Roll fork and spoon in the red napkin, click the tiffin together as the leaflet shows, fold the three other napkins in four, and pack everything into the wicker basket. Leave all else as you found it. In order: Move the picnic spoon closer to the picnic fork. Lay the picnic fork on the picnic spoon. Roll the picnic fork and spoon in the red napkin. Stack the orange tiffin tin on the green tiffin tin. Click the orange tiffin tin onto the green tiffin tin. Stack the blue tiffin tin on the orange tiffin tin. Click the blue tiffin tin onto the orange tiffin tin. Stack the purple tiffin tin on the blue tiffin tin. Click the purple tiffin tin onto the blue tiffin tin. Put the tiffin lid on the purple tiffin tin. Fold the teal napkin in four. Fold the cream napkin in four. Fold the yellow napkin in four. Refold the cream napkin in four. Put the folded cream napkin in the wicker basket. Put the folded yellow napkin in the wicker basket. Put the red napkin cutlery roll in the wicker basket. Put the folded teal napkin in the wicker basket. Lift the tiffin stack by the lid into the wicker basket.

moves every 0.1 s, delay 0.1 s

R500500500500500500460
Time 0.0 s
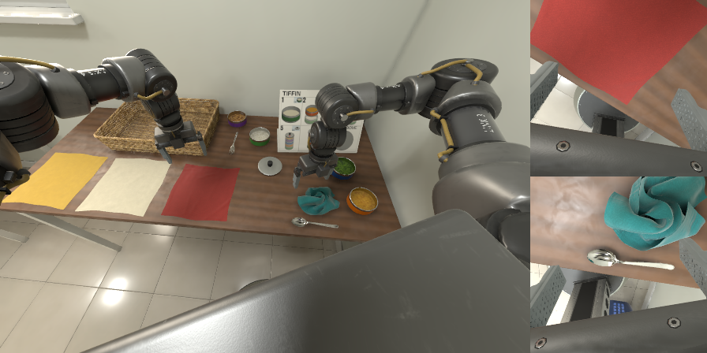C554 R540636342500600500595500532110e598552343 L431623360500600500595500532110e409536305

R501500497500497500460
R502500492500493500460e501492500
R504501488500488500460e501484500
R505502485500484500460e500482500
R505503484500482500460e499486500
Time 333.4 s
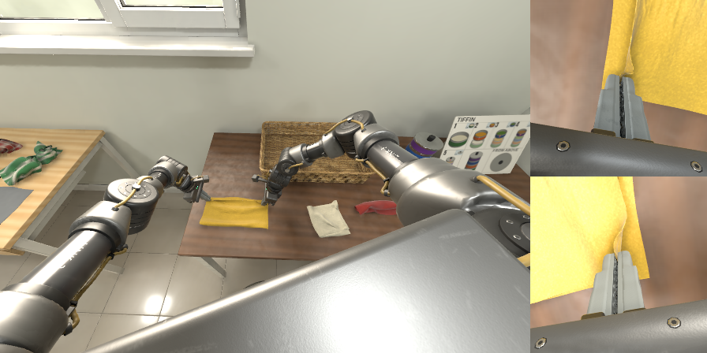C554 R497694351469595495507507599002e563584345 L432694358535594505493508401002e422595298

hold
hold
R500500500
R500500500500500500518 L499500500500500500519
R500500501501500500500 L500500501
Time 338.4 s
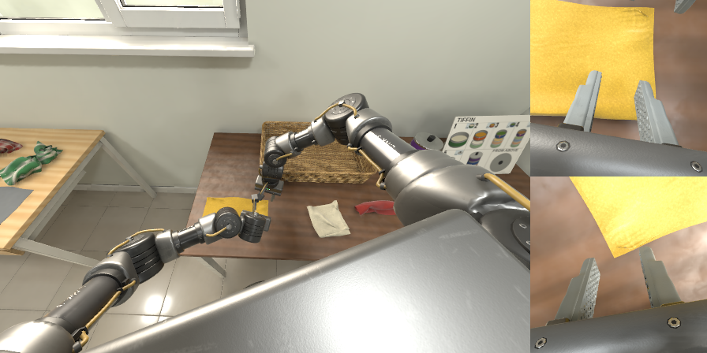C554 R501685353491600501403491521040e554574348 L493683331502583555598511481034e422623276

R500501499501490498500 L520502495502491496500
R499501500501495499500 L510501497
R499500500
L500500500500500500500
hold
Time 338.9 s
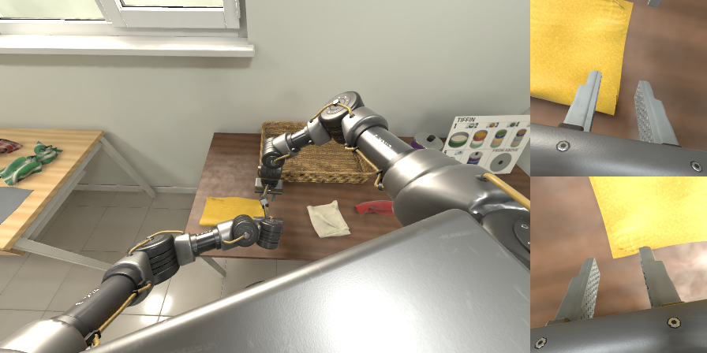C554 R501685352493600501400493505040e551573348 L502684328499582557600505494034e430624276

L500500500
hold
R501500500
R501500501
hold
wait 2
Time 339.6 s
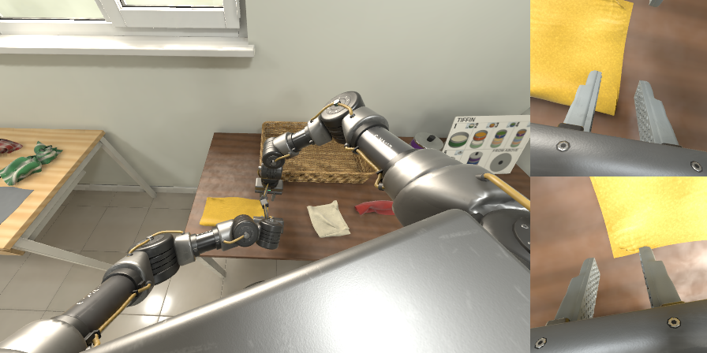C554 R502685353493600501400493506040e551573348 L502684329499582557600506494034e430624276

R499503499500500500493e500505499 L499504500500500500497
R498508498e500512497 L498508500
R497513498500500499500e498517495 L497512500
R497515498e494517495 L498514500
R498516498500500499500 L499516500
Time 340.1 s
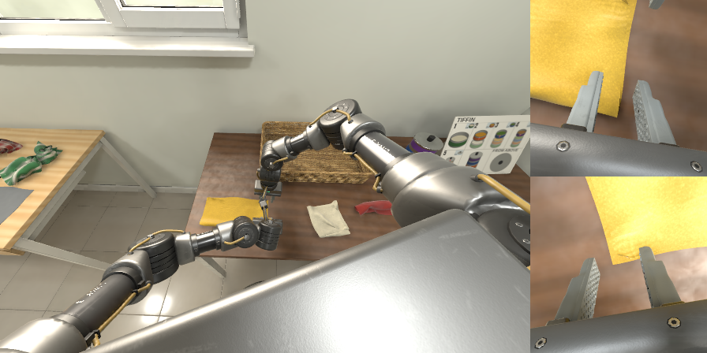C554 R501690352494600501400494506040e550579347 L501689329499582557600506494031e430623277

R498516499 L499515500
R499514499 L499512500
R501510500 L500508499
L500504500
hold
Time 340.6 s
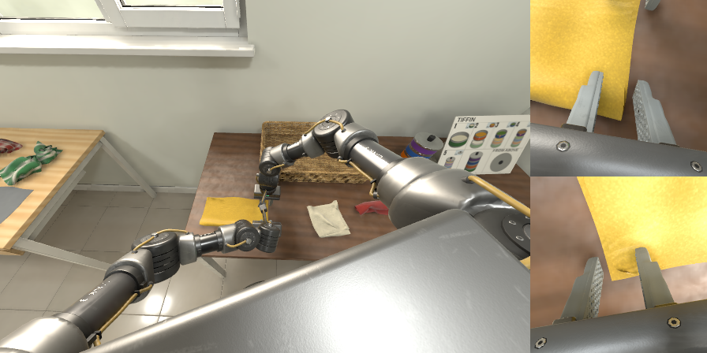C554 R501696352495600501400495506033e548584345 L500695329499582557600506494031e432623277

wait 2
R499501500
L500501500
R500502499 L500502501
R500503500 L500502501
R500503500 L500502501
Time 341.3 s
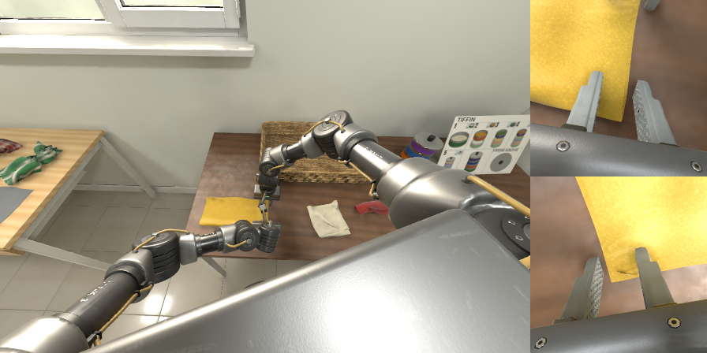C554 R500697352495600501400495506033e548584345 L500695329499582557600506494031e432623278

R500503500 L500502502
hold
hold
hold
hold
hold
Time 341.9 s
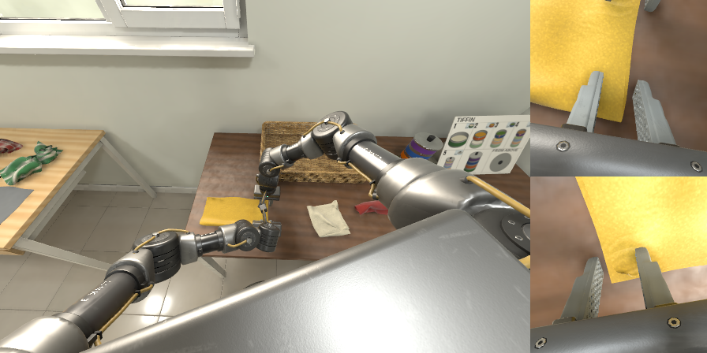C554 R500697352495600501400495506033e548585345 L501695330499582557600505494030e432623278

hold
R499503500500500500467 L499502502500500500470
R498502500 L498502502
R496502500 L497502502
R495502500 L496502501
R496503500 L495503500
R497503500 L495503500
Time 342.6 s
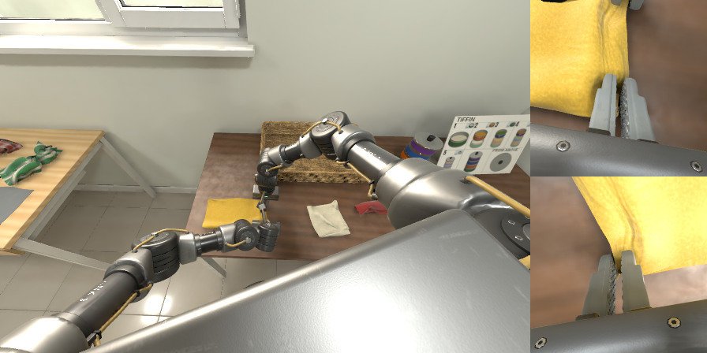C554 R499697352495600501400495506002e546584345 L500695330499582558600505494002e431622278

R496503501 L495503500
R496503501 L494503501
R496502501 L494503501
R496502500 L495503500
R497503500 L496503500
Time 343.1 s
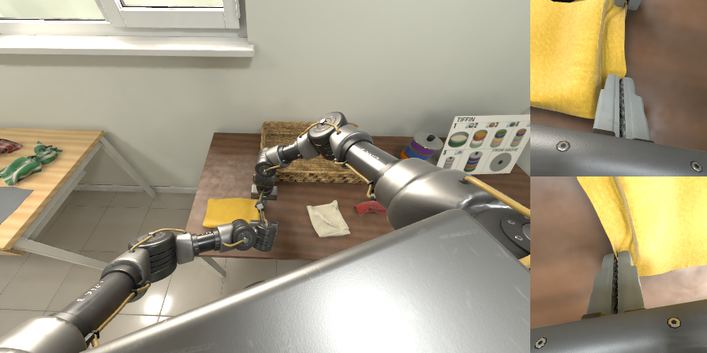C554 R497697352495600501400495506002e544585344 L498695330499582558600505494002e429622278

L497504500
R499502500
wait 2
R500503501
L498503500
hold
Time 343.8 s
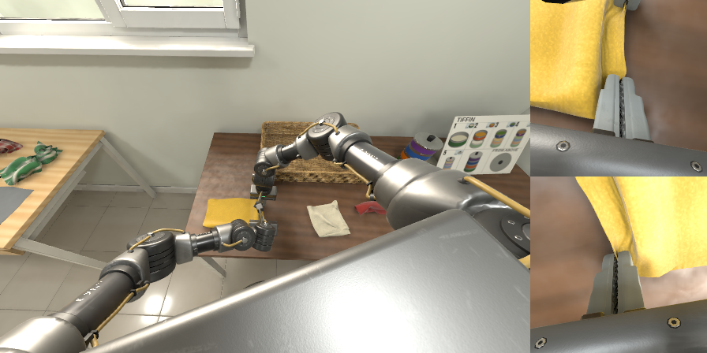C554 R496697352495600501400495506002e544585344 L497695330499582558600505494002e429622278

hold
hold
R497497501500500501500 L496497500
R494491501 L493490500500500499500
R491484501501500501500 L490483501500499498500
R488479500501499501500 L488479500500499497500
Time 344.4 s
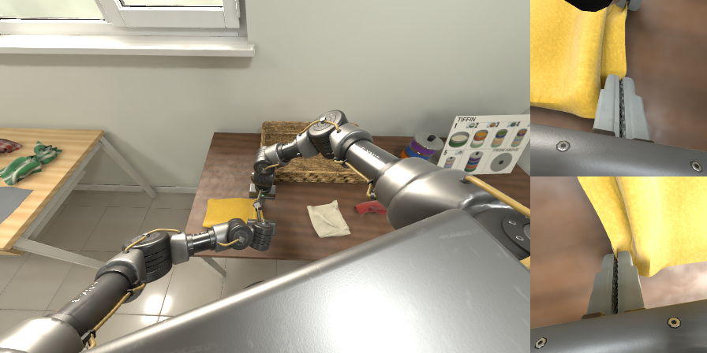C554 R495694352494600501400494506002e544584344 L495692330500582558600504494002e426622277

R487477500501499502500 L486478499500500497500
R486478500501500502500 L485478500501500497500
R484481501501500502500 L483480501501500497500
R482482501501500502500 L482482501501500497500e478499493
R481483500501500502500 L480483501500500497500e478499491
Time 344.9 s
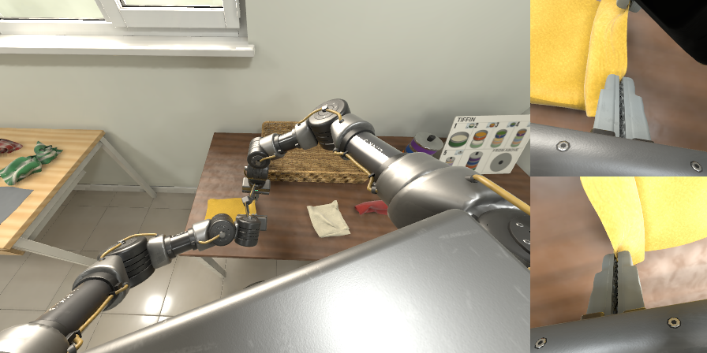C554 R487683352490599503401490505002e543577346 L487681330504581558600499495002e415623274

R480484500502500503500 L479484501500499496500e479500489
R479486500502500503500 L478488500500499496500e477500488
R477490500502500503500 L477491500501500496500e475498489
R475493501502500503500 L476494501501500495500e473495490
R474497501502500504500 L475498502501499495500e473492491
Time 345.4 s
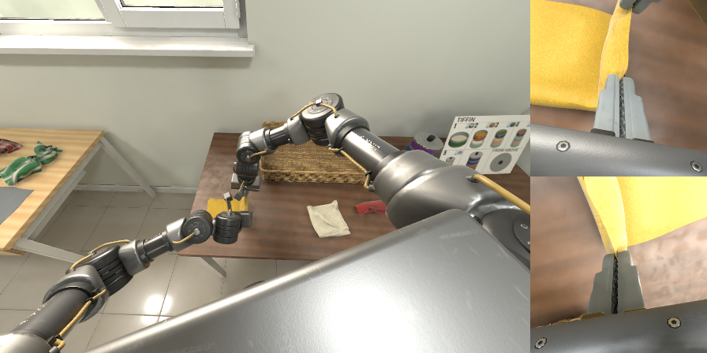C554 R476676353486599506401485505002e538573346 L475674331510580559600492495002e402623268

R474498502502500504500 L474499502501499495500e473491490
R475500501502500504500 L474500501501500495500e473491489
R475502500502500504500 L475501500501500495500e474491488
R474504500502500503500 L475503500501500495500e476492487
R476507501502500503500 L476507501500500496500e480493487
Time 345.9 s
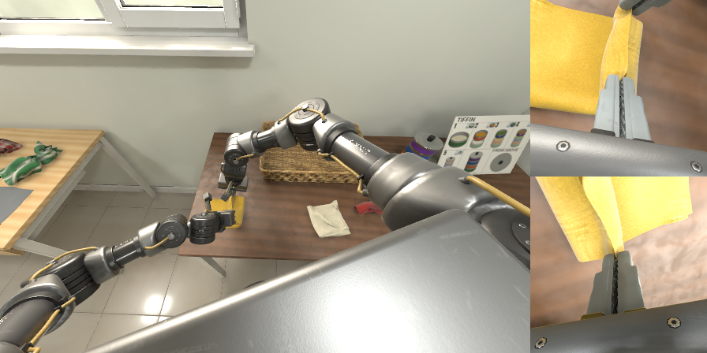C554 R460676353479597510402478504002e527575342 L460674331517578561598482496002e385617261

R477510501502500503500 L476511501500499496500e483495486
R479513501502500503500 L478514501501499496500e485497485
R481515500502500503500 L481515500501500496500
R485512500502500503500 L484512500501500497500
R490509500 L489509500500500497500
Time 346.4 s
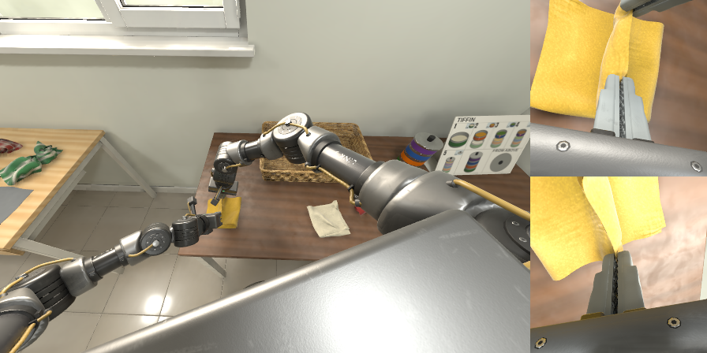C554 R450682354474596512404474503002e520581338 L450680332522576561597475496002e379616255

R495504500 L495505500
R499501500500500501500
L500500500
hold
R500500500 L500500500
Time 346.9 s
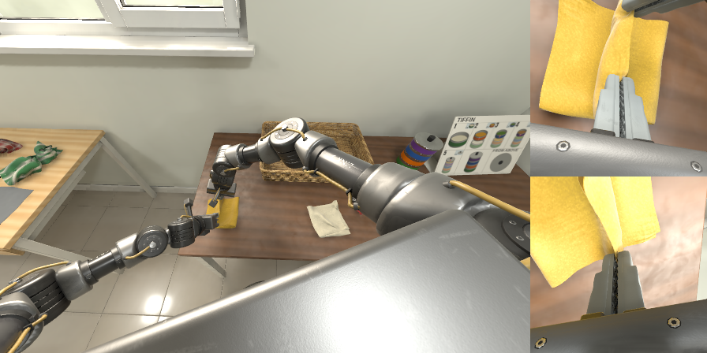C554 R448684354473595513404472503002e518583336 L448682332523576561596473496002e377616253

hold
R497502500 L498502500
R493505500501500501500 L493505500501499499500
R488509500 L488509500501499498500
R484512500501500502500 L485512500500500497500
R482514500501500502500 L483514500500500497500
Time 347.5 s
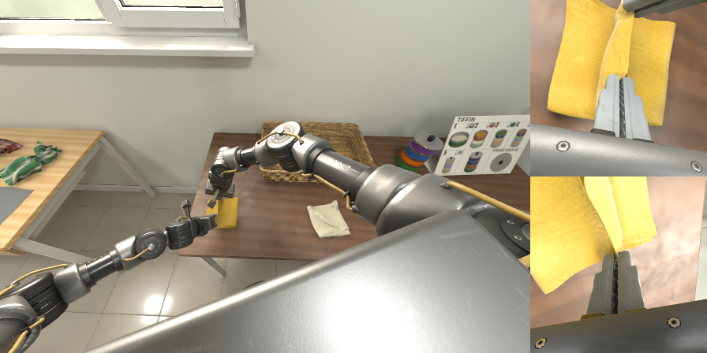C554 R445686354472595514404471503002e515585333 L445685332523575562596472497002e376616251

R482516500501500502500 L482515500
R484514500 L484513500501500499500
R488510500 L488510500
R493506500 L493507500
L497503500
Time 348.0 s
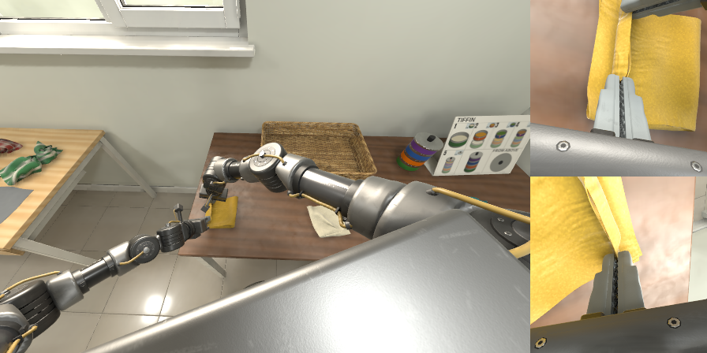C554 R437693354470594514405469502002e503593321 L436692332526574562595469497002e375616247

hold
hold
hold
hold
hold
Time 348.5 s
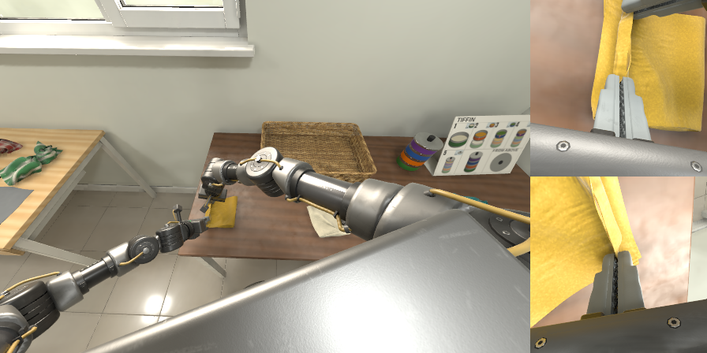C554 R436694354470594515405469502002e503593320 L436692332526574562595469497002e375616247

hold
hold
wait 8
R498500500500500501520 L499500500499500500520
R497500500500500502500 L497500500
R497499500500500502500 L496500501e497497502
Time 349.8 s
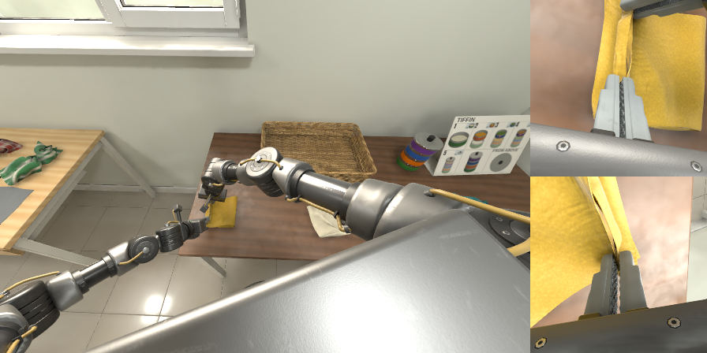C554 R436694354469594515405468502012e503593320 L435692332526574562595469497002e375616247

R497499501500501502500 L496500501e497497501
R496498500500500503500 L497500500e498498500
R496499500500500503500 L496500500e498498499
R494499501500500504500 L492500500e496497498
R490499500500500506500 L488499500e494495497
